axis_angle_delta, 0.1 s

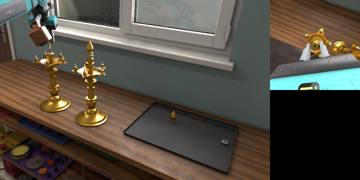R 542 -33 360, 40 6 -91, 17 -99 1, 30. Base. Camera -474 -572 622, 90 9 -42, 13 -99 6

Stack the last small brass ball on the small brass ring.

position: 0.0 0.0 -0.5; gripper: 0.0
base: 0.0 0.0 0.0
